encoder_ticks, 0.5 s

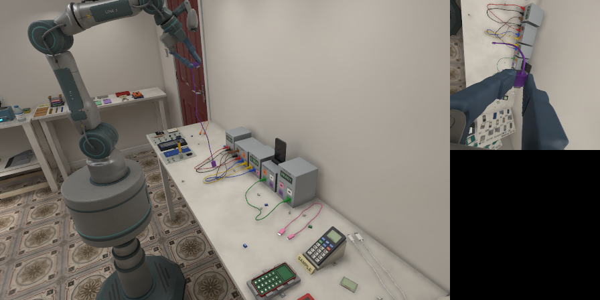R joints 27 -13 95 12 68 67, 441 -155 616, 53 -5 -85, 84 -8 53, 19. Torso joints 224. Base. Camera 29 -1124 776, 41 78 -47, 87 -49 -5
2351,1897,3129,2187,2825,2811,19,224,0,0,2048

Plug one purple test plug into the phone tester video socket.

2349,1896,3129,2185,2825,2814,9,224,-2,-28,2048
